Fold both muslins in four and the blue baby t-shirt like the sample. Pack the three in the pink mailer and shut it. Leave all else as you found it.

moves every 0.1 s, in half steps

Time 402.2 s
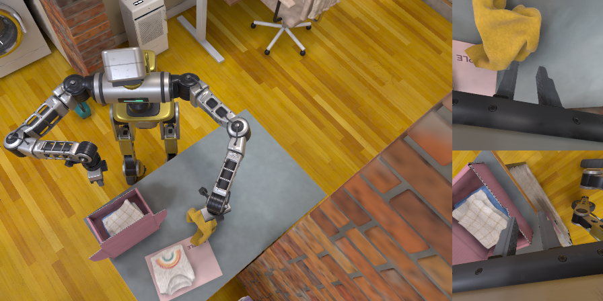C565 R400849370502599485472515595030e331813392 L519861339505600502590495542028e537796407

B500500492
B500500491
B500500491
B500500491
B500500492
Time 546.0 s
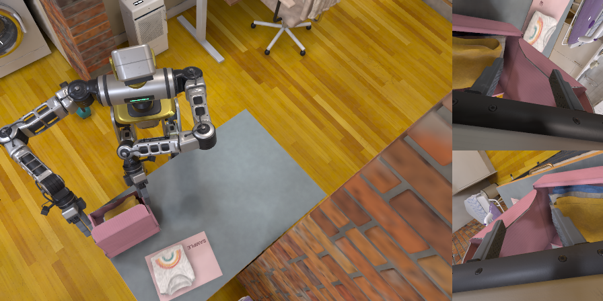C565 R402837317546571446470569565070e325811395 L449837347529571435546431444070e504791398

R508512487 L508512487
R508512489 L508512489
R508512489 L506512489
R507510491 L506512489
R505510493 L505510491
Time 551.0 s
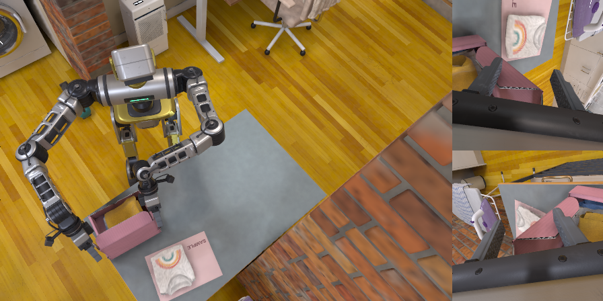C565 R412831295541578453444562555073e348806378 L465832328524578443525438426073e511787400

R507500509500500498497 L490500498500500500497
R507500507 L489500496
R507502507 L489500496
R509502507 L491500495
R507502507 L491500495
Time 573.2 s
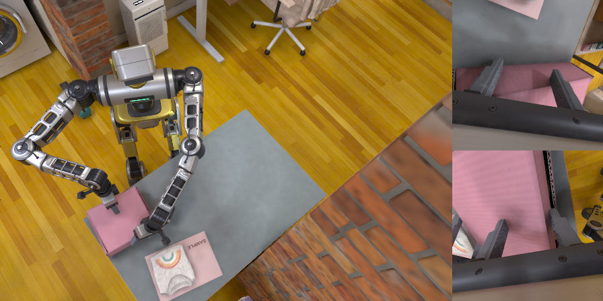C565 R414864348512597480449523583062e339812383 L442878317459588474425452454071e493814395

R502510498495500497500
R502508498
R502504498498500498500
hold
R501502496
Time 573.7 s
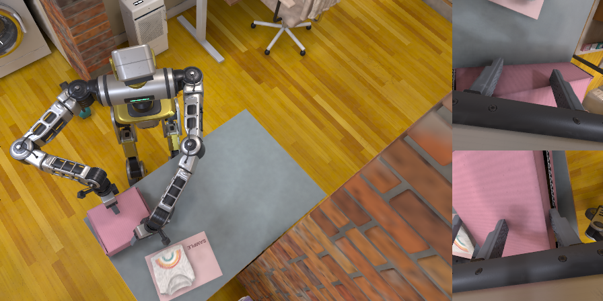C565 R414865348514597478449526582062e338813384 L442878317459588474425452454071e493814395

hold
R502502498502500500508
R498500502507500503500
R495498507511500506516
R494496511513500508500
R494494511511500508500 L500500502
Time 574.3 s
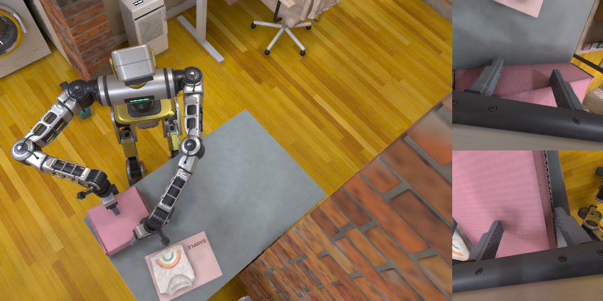C565 R413865350510598485448518584079e340813383 L442879317459588475425452454071e493814395

R495496507507500505500
hold
hold
hold
R500504502502500502500
R498506502
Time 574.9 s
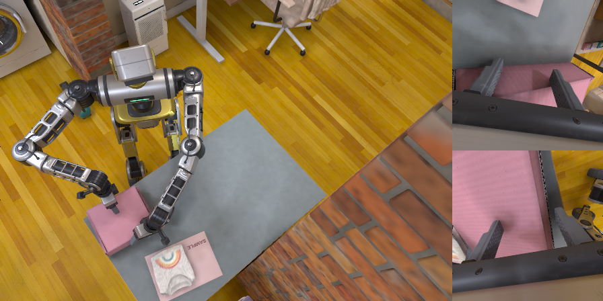C565 R413865351507599488448514584079e341812382 L442879317459588475425452455071e493814395

R498508502502500502500
R499510504504500501500
R497512505505500503500
R499512504505500503500
R498512502
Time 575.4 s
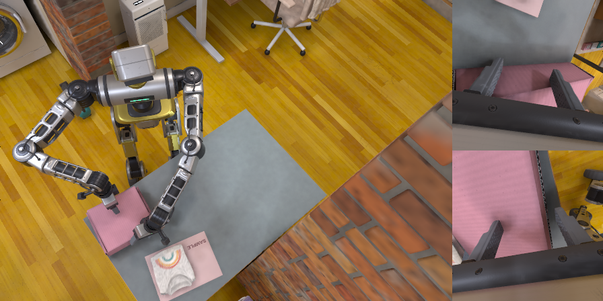C565 R412866351506599490448511585079e341813382 L442879317459588475425452455071e493814395

R498510502e498494500
R498510502e500498500
R498510502e500500500
R498512502e502504500
R498510502
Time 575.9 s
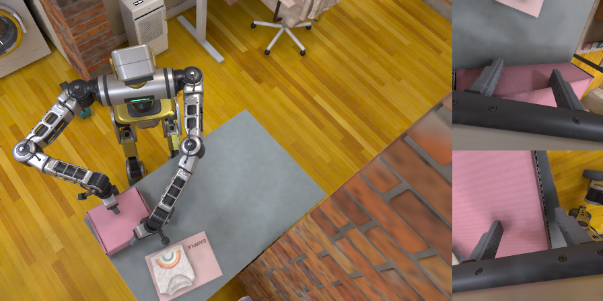C565 R412868351505599491448511585079e341812382 L442879317459588475425452455071e493814395

hold
hold
hold
R500506500
R500508500
R498508500
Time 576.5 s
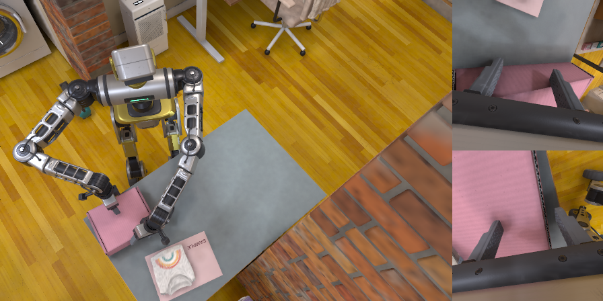C565 R412869351506599491448511585079e341813382 L442879317459588475425452455071e493814395

R498508500
R498508500
R500508500
R500508500
R500508500
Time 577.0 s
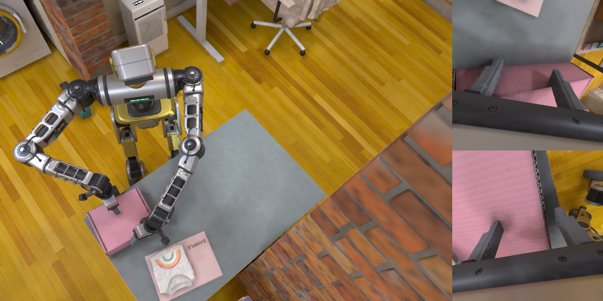C565 R412871352506599491448511585079e341814382 L442879317459588475425452455071e493814395

hold
R498506500
hold
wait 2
R500504500
R500506500
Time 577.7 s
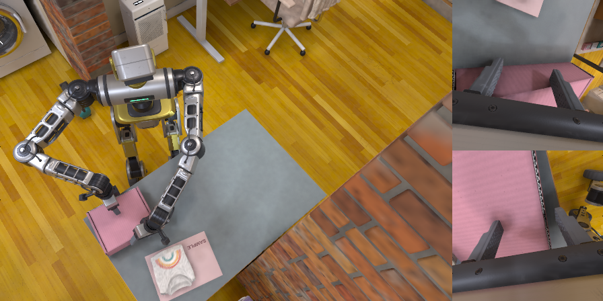C565 R412871352506599491448511585079e341814382 L442879317459588475425452455071e493814395

hold
R500508500
hold
hold
hold
hold
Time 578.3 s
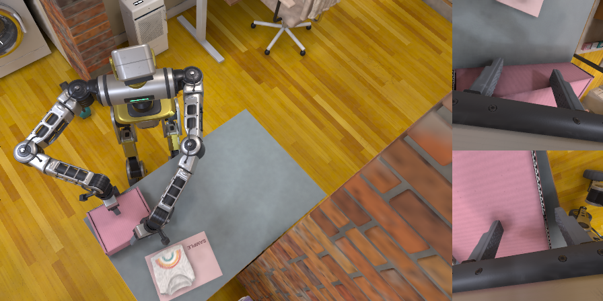C565 R412872352506599491448511585079e341814382 L442879317459588475425452455071e493814395

R498486502 L507490495
R498470502502500500504 L513480492500500500504
R496458501 L518468499
R494454501 L519458507
R490450503 L526448510
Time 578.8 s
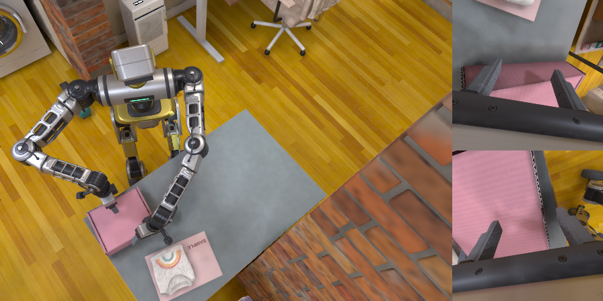C565 R411864352506599492448510585083e340811382 L445872317459588475425452455075e498810395

R488448502500500500504 L527444516500500500505
R486450502 L529442520
R484452502 L532444524
R482456503496500499500 L532450526e549458517
R480458503493500497500 L531454530502500500503
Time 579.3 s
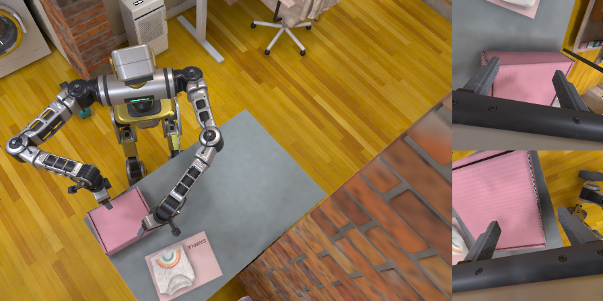C565 R407851353506599490448511584087e337806384 L454857323459588474425452455080e512799399

R474460504493500497500 L532454536
R470462502493500495500 L532456540
R468462503493500495500 L533458546
R464462503493500495503 L532460552500500500504
R460462504491500495500 L533460558e555468542
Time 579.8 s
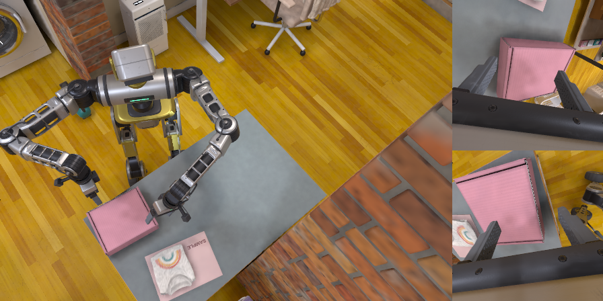C565 R399840354511598484448520583088e329803391 L463845334459588474425452454087e527790407

R458464502493500497500 L533460562e553468547
R454466503493500497500 L534462566e552472551
R452468503493500495500 L537464569502502500503e553478555
R448470506493500495500 L537466575e554482561
R450472503493500497500 L533468574e547486560
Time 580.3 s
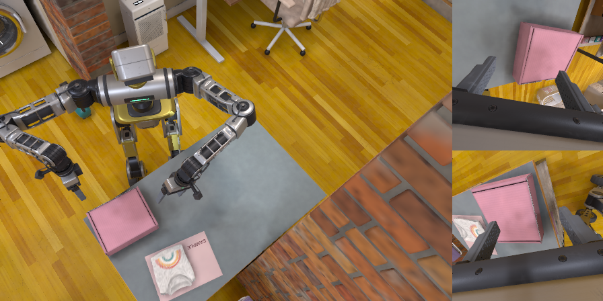C565 R386831355515596477449527582090e319801402 L472835353459588474425452455090e542783421

R468484503496500499500 L521484547e528494538
hold
hold
R500500498500500500500 L500500498
hold
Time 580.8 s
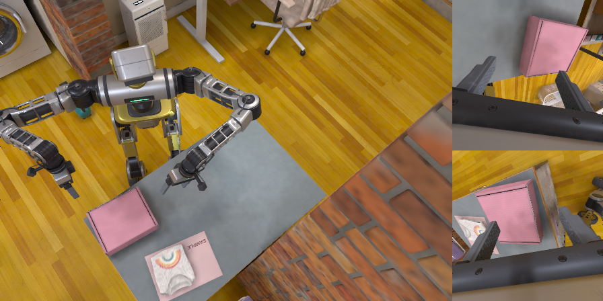C565 R382829355515596475450529581090e317801406 L475832359459588475425452455090e545782426

hold
hold
hold
hold
hold
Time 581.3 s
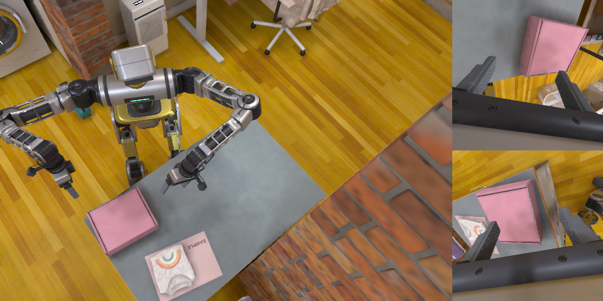C565 R382829355516596475450530581090e317801406 L475832359459588475425452455090e545782426

hold
hold
hold
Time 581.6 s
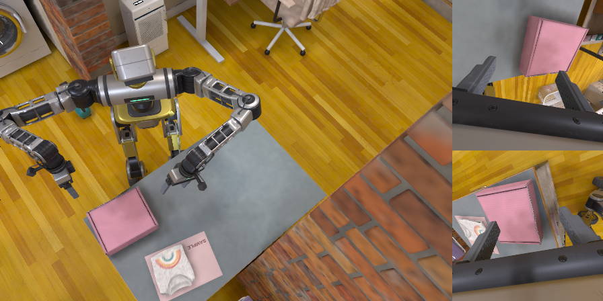C565 R382829355516596475450530581090e317801406 L475832359459588475425452455090e545782426

hold
hold
hold
hold
hold
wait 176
done
